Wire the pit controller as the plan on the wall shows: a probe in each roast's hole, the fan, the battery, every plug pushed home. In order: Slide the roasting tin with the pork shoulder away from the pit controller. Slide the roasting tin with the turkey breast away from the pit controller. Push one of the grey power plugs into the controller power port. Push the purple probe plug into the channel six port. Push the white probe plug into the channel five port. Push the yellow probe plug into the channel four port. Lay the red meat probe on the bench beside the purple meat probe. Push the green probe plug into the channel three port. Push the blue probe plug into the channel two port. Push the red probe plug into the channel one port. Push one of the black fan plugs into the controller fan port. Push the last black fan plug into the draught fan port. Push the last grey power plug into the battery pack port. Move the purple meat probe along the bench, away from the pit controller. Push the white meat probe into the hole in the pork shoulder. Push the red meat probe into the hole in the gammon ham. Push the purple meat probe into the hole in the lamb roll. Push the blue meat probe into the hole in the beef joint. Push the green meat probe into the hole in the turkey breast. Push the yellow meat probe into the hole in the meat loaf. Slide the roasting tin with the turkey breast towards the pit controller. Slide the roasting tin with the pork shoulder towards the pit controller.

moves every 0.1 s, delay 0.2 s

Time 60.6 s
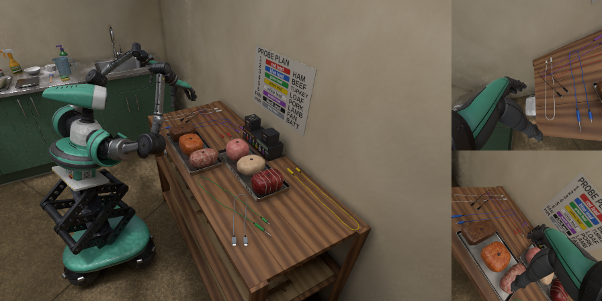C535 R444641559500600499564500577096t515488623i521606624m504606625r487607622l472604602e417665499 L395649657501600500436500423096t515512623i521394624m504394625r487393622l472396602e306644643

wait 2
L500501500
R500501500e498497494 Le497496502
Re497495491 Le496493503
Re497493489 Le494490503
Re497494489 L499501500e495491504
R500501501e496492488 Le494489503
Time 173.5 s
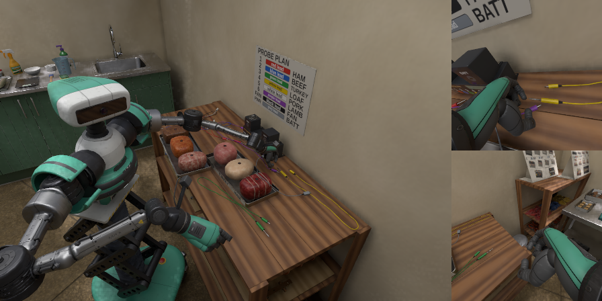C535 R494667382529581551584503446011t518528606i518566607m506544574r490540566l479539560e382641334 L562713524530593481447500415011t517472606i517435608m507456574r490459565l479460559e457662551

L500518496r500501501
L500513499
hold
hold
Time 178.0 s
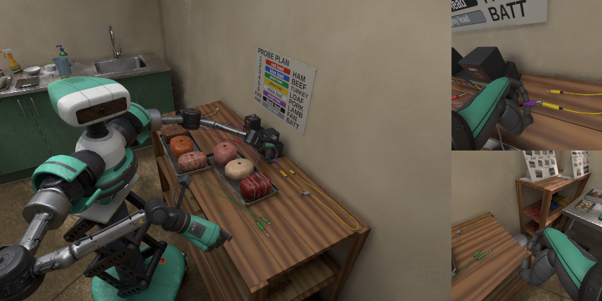C535 R494667382529581551584503446011t518528606i518566607m506544574r490540566l479539560e382641334 L561709527536591479459495409001t517465607i522444608m507455563r490457556l478458551e457660551

L492460507493482502500t504481488i501517488
L490461509493482503500t505479486i502519486
L486464512493481503500t504477485i504521485
L481469516493481502500t504475483i505522483
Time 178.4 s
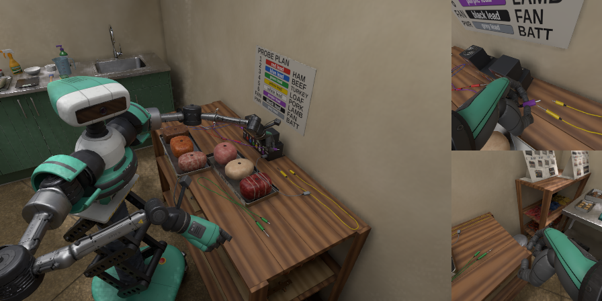C535 R494667382529581551584503446011t518528606i518566607m506544574r490540566l479539560e382641334 L558692529539590479483484403000t518465606i519444608m507455563r490457556l478458551e458655550

L475482521493482502500e491493516
L472496525493482502500e487498521
L472511526493482502500e485504521
L475521524493482502500e486507518
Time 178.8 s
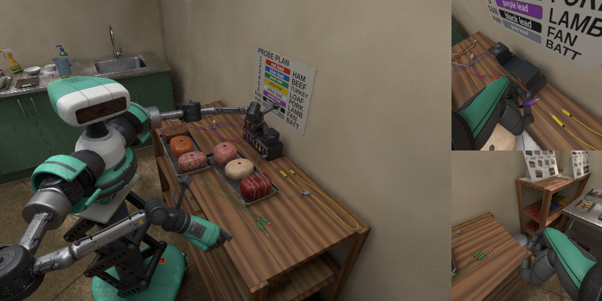C535 R494667382529581551584503446011t518528606i518566607m506544574r490540566l479539560e382641334 L550682536542589481509475404000t518465606i519444608m507455563r490457556l478458551e455652556

L479529519492482503500
L483534515492482503500t503477484i505521484
L487537512493482502500t503479486i504519486
L490539510494483502500t502483490i503516490m500499498r500499499l500499499
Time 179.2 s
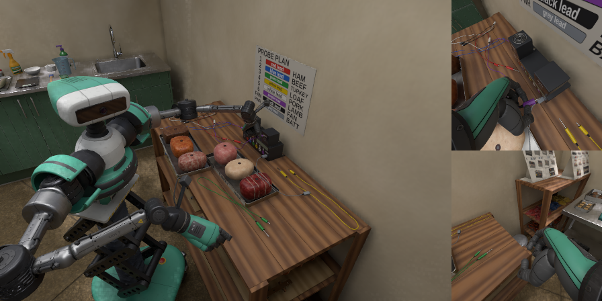C535 R494667382529581551584503446011t518528606i518566607m506544574r490540566l479539560e382641334 L541691545545588482533465412000t518464606i519444608m507455563r490457556l478458551e450656562

L494541508496489502500t501488493i502512493
L497541507t501488494m500500499
L499535505m500500501
L501526503t503486492i499513491l500501501
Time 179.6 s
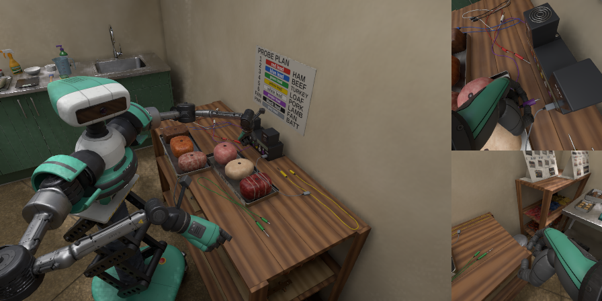C535 R494667382529581551584503446011t518528606i518566607m506544574r490540566l479539560e382641334 L537707549546588485550461423001t518465606i522444608m507454561r490456555l478457550e448661562

L501513501t504483490i499515490m500500501r500500501
L500505501t504487493i499511493
Ll501500500
Li502511494
